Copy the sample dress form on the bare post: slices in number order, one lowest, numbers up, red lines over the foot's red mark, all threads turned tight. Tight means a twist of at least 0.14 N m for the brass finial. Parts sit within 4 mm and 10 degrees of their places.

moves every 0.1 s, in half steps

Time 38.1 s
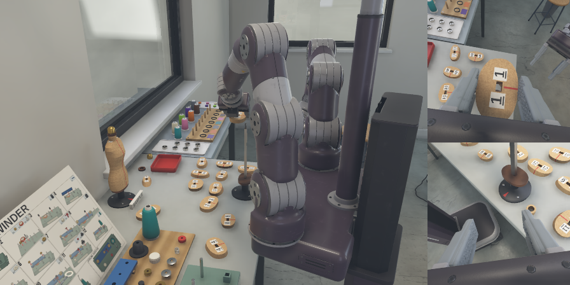C524 R564653573445565447431500572066e589561562 L523610553517565574598500478057e529535454

L533508516
L520514509
L509522504
L504526501
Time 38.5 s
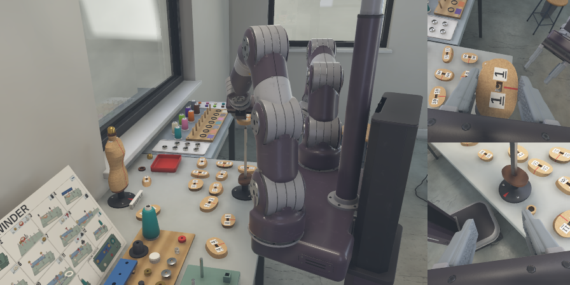C524 R564653573445565447431500572066e589561562 L528614556517564575597500478057e530537457

L500526498
L499528496
L499534496
L500550498
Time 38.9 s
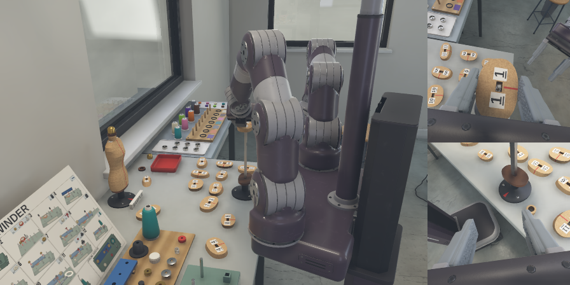C524 R564653573445565447431500572066e589561562 L528621556517564575597500478057e529540460

L500566498
L500586498
R500498500 L500602498
L500610498
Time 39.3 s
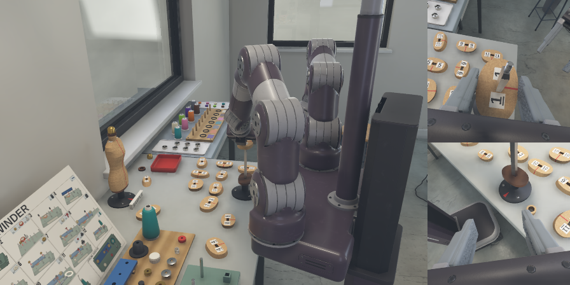C524 R564653573445565447431500572066e589561562 L528639556517564575597500478057e527550467

L500610498
L500604498
L501592496
L500572498
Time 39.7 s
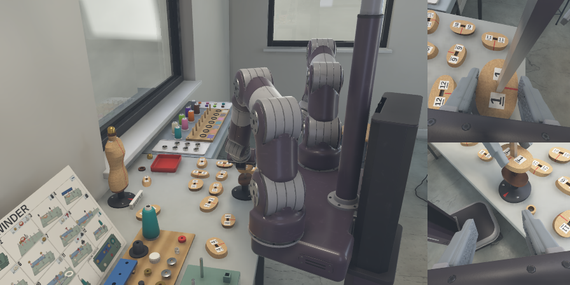C524 R564653573445565447431500572066e589561562 L528661556517564575598500478057e525566476

L500552498
L501532496
L501518496
L500508498
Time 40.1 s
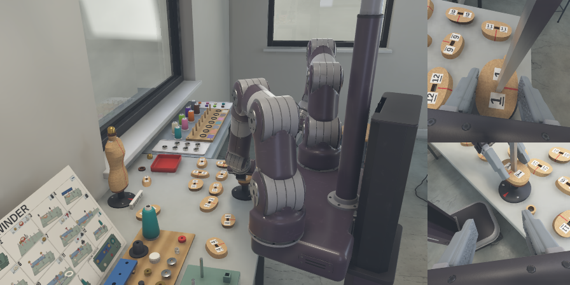C524 R564653573445565447431500572066e589561562 L528670556517564575598500478057e525572479

hold
hold
L500500498500500500515
hold
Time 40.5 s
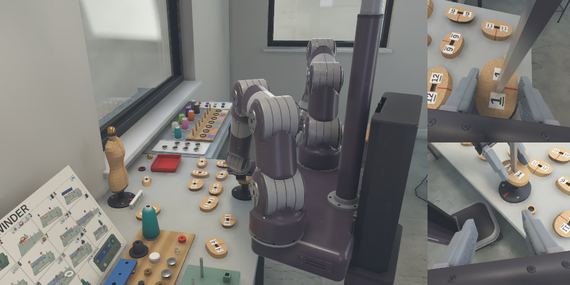C524 R564653573445564447431500572066e589561562 L528670556517564575598500478068e525572480

hold
hold
L498490489
L493474469
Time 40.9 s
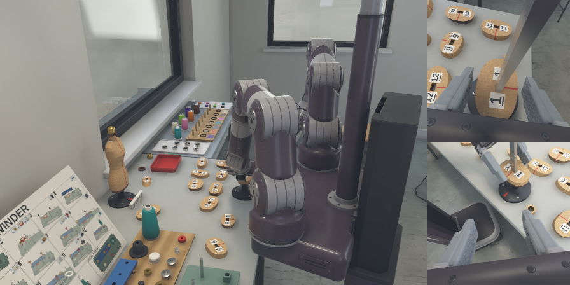C524 R564653573445564447431500572066e589561562 L528669556517564575598500478072e525572479

L482458448498498500500
L460450435492488498500
L434460439485472494506
L404488462477454492500
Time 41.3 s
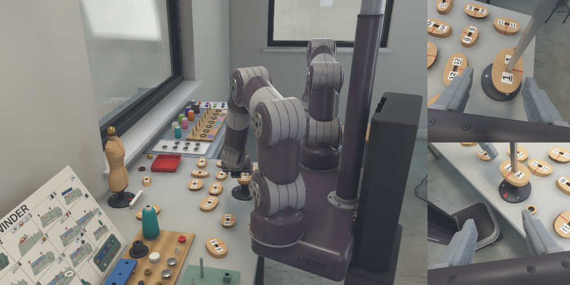C524 R564653573445564447431500572066e589561562 L520660544511568573599497488076e523561469

L384510486471440491500
L381518500471432493500
L392518503472432495500
L413516504478436497500
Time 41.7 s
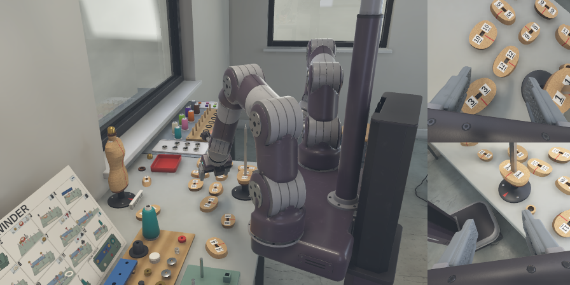C524 R564653573445564447431500572066e589561562 L496664544485581556594494534078e519562471

Re500500502 L427516503484442500500e511576488
L426518499486438505500
L420526499486430509500
L421528493489426512500
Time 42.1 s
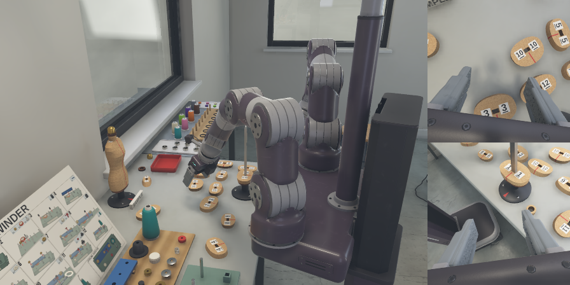C524 R564653573445565447431500572066e589561562 L480669545463586534569501572078e520577473

L426528484492426517500
L429524477493426519500
L433516471495426519500
L438508469499428522500
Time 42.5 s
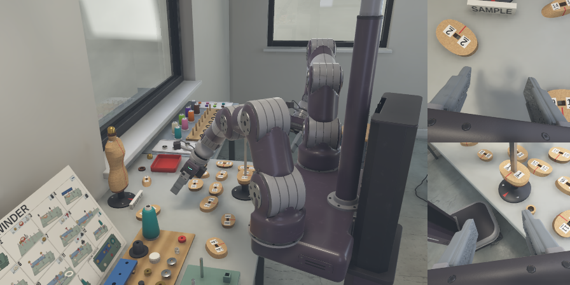C524 R564653573445565447431500572066e589561562 L465675541443582503521511597078e517591483

L442500469500428525500
L446494468500428525500
Re499502504 L448492467503428523500e468560548
L454494462503432523500
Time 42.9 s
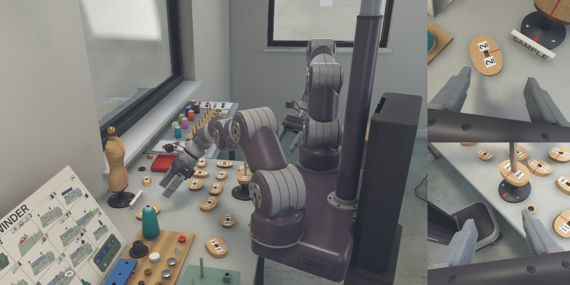C524 R564653573445565447431500572066e589561562 L453674535438573471467510594078e511604493

Re501502504 L461496458503436523500e463554534
L471498460502448519500
Re501502504 L479500466501460515500e473534516
L489500477500476510500
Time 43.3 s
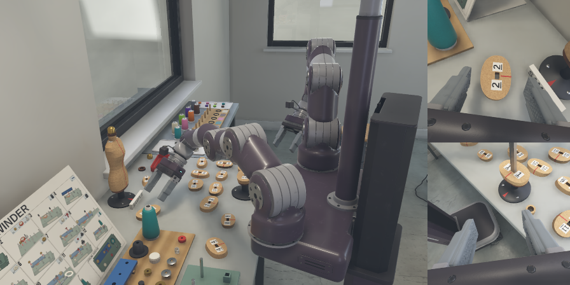C524 R564653573445565447431500572066e590560562 L445674528445565448433502574078e504613499

hold
L499498496
hold
L500498498502500500500
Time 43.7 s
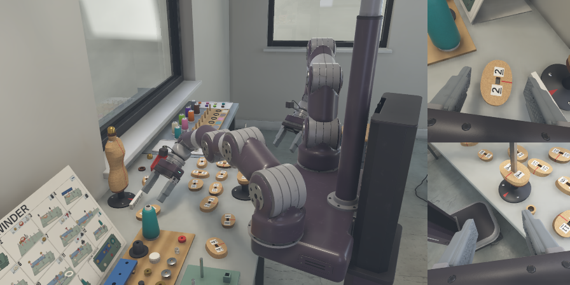C524 R564653573445565447431500572066e590560562 L445674527446564446430501571078e503614499

L494516492
L484538482
L479550476
L482546479502500500500
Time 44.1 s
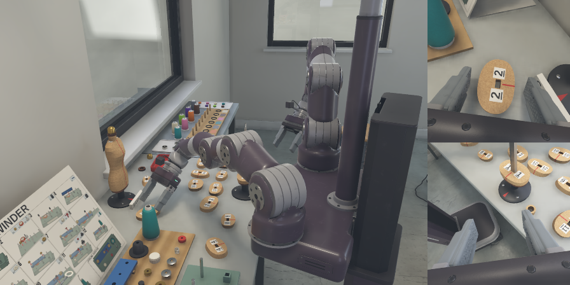C524 R564653573445565447431500572066e590560562 L441682524446564446429500571078e501619498

L487534485
L492520490
L498508493
L499502496
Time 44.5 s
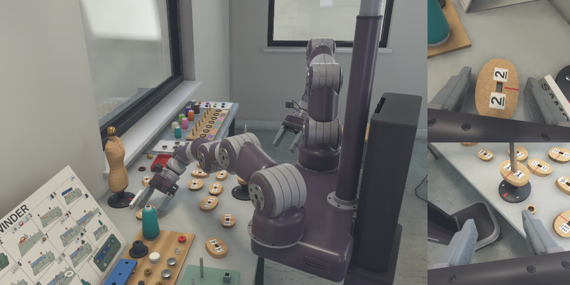C524 R564653573445565447431500572066e590560562 L440686522446564446429500571078e500622497

hold
L500498498500500500460
L500498498500500500460
L500498498500500500460
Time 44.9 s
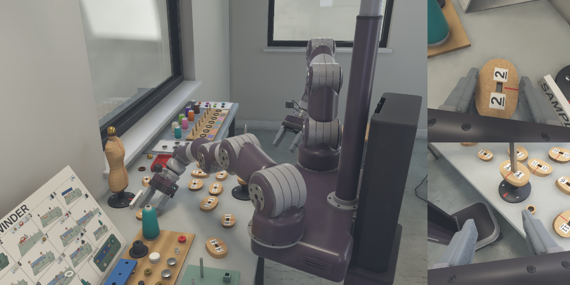C524 R564653573445565447431500572066e590560562 L439687522446564446429500571059e500623497

L501498496500500500490
L501498496500500500490
L501498496500500500490
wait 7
L503498497
hold
hold
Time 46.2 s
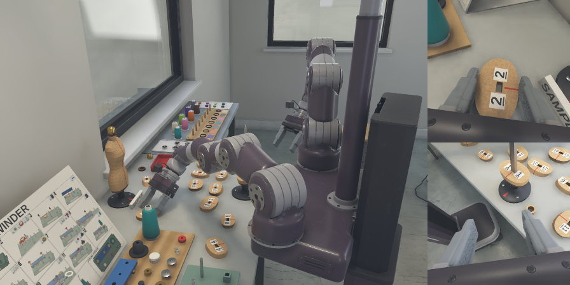C524 R564653573445565447431500572066e590560562 L440687522446564446429500571059e500622497

Re499502504 L500472498e500466502
Re499504498 L502442500500504500500e502438500
L509420514500518498500
L516416527499534496500
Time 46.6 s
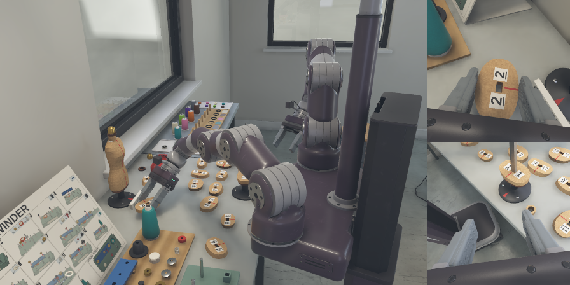C524 R564653573445564447431500572066e589561562 L440677524443565450434500575059e502610497

L527418540498550493500
L536430546496562493500
L543434545496568493500
L546436540498568493500
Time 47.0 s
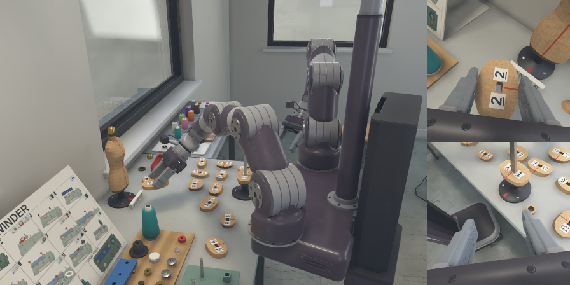C524 R564653573445564447431500572066e589561562 L447661533429566476472505596059e511588491

L549436536500568492500
L551436535500568492500
L554434532499568494500
L559434529501570494500
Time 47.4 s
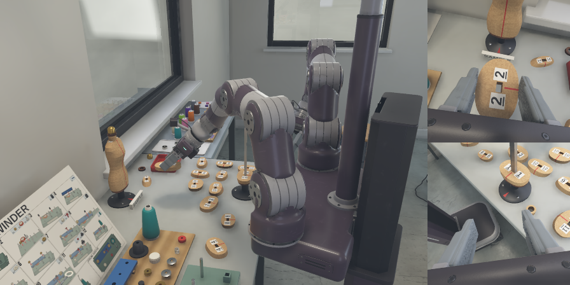C524 R564653573445564447431500572066e589561562 L459648541429570513523505597059e518570478

L564436526501570494500
L565436520501568494500
L568436516503568495500
L569438513503568495500
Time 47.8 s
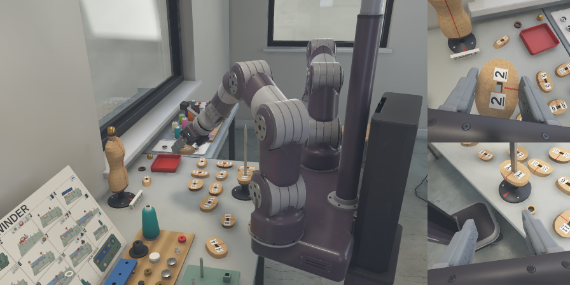C524 R564653573445564447431500572066e589561562 L473634545448571547569503573059e523556463

L562446507505558497500
L552456504505550497500
L547460503504546499500
L547460501504544499500
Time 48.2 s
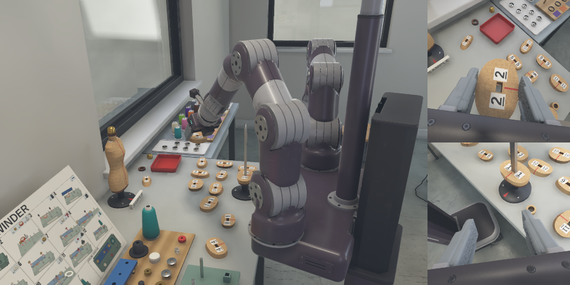C524 R564653573445564447431500572066e589561562 L486624546471570565591500540059e524542457

L553462501504546499500
L560464498504550499500
L563460493506552499500
L566456489506554499500
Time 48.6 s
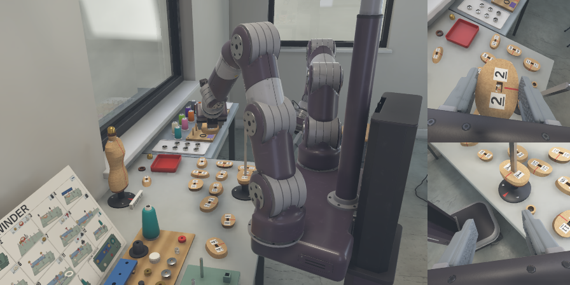C524 R564653573445564447431500572066e589561562 L499616546496567574600500506059e524535453

L559460487506548499500
L544470488504536499500
L522482493502520499500
hold
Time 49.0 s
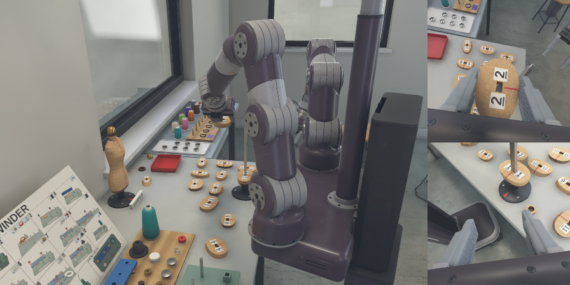C524 R564653573445564447431500572066e589561562 L509609543516565574598500479059e525533449

hold
L498498500
hold
hold
L498498500
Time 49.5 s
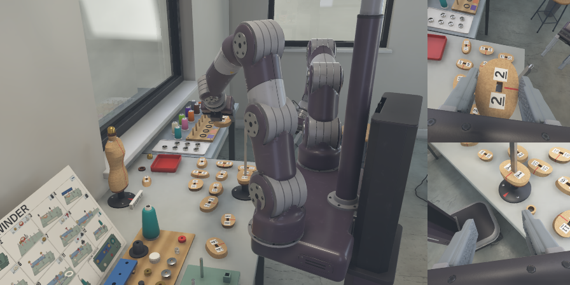C524 R564653573445564447431500572066e589561562 L508609543517565574598500478059e525533449

hold
hold
hold
L521500513
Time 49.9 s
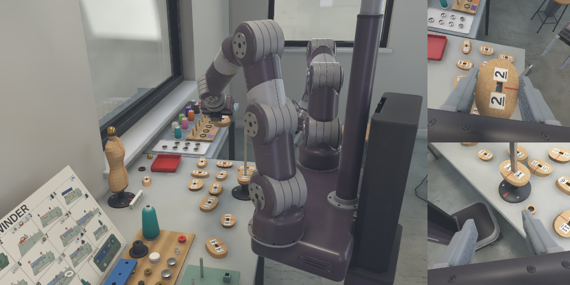C524 R564653573445565447431500572066e589561562 L509609544517565574598500479059e525533449

L545502527
L561504537502502500500
L566504541
L558504534
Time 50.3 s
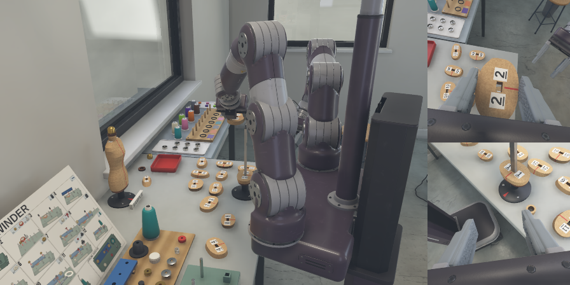C524 R564653573445565447431500572066e589561562 L522611552517565574598500478059e528534453

L543502525
L531502516
L522506511
L513514505
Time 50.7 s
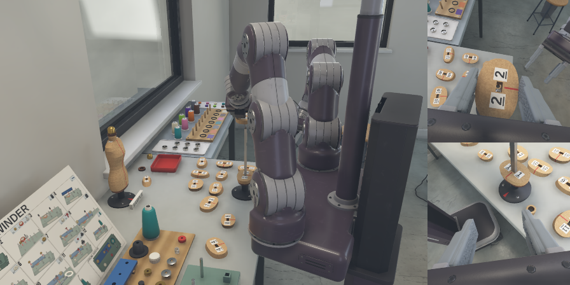C524 R564653573445565447431500572066e589561562 L528612556517565574597500478059e529535457

L506522501
L502526499
L499526498
L499528498
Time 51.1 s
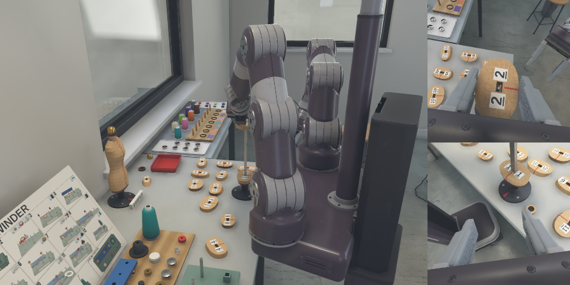C524 R564653573445564447431500572066e589561562 L528618556517564575597500478059e529537460

L499534498
L501548496
L501566496
L500584498
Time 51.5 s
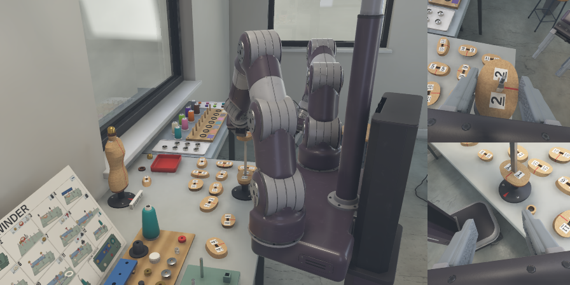C524 R564653573445565447431500572066e589561562 L528630556517564574597500478059e528541466

L500596498
L499602498
L500602498
L500596498
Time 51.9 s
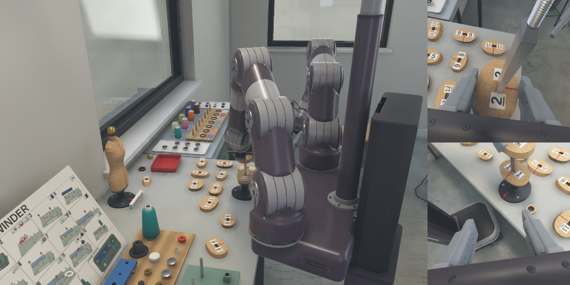C524 R564653573445565447431500572066e589561562 L528652556517565574597500478059e525552479

L500584498
L501564496
L501544496
L501528496
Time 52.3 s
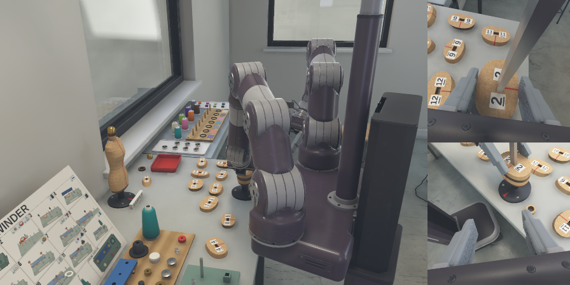C524 R564653573445565447431500572066e589561562 L528665556517564575598500478059e523563488

L500516498
hold
L501500496
hold
hold
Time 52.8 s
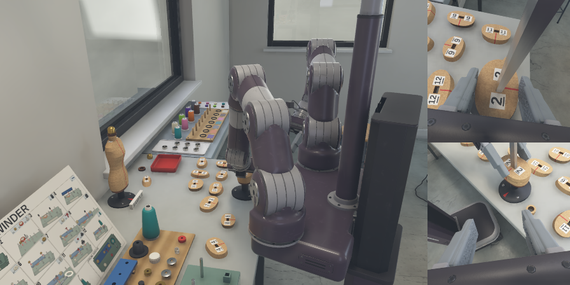C524 R564653573445564447431500572066e589561562 L528667556517564575598500478059e523565489

L500500498500500500515
hold
hold
hold
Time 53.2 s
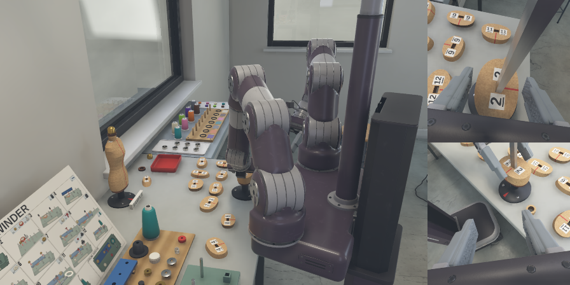C524 R564653573445564447431500572066e589561562 L528667556517564575598500478074e523565489

L497486485
L492468463
L479460441500502500500
L458462426500504500500
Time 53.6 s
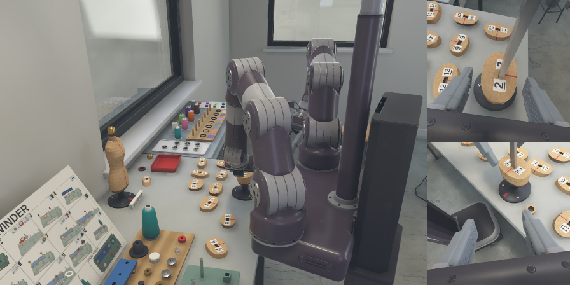C524 R564653573445564447431500572066e589561562 L525661548517564575597500477074e521559483

L431486430500508500505
L406526446499512498500
L395552458499514498500
L397558459500514500500
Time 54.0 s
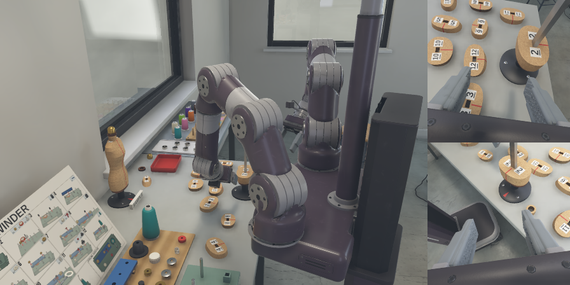C524 R564653573445564447431500572066e589561562 L505667537525564573595499468079e504562478

L413550459500512502500
L435538464500508502500
L459522474501504502500
L482508488
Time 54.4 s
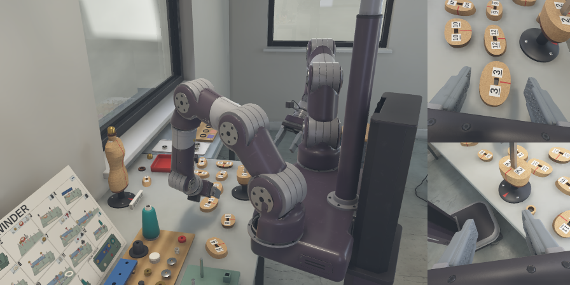C524 R564653573445565447431500572066e589561562 L492674531528564572593500463079e490571475

L497500495500500500500
hold
hold
L505522512
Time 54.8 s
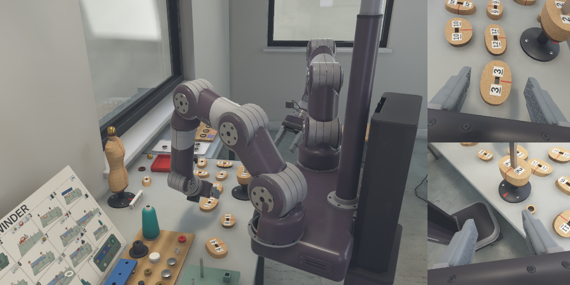C524 R564653573445564447431500572066e589561562 L492674531528564572593500463079e489571475

L511546523498498501500
L512550526
L509542521
L507528512
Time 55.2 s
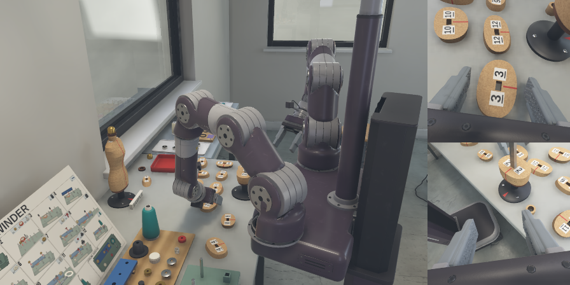C524 R564653573445565447431500572066e589561562 L495685537528565571593500464079e489580481

L505516505
L503506503
hold
L500498498
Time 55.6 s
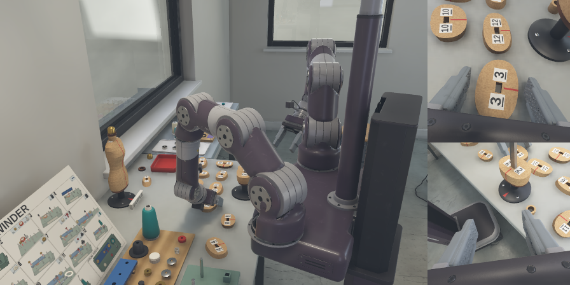C524 R564653573445565447431500572066e589561562 L495686537528565571593500464079e489582482

L500498498500500500460
L500498498502500500460
L500498498502500500460
L501498496500500500490
L500498498500500500490
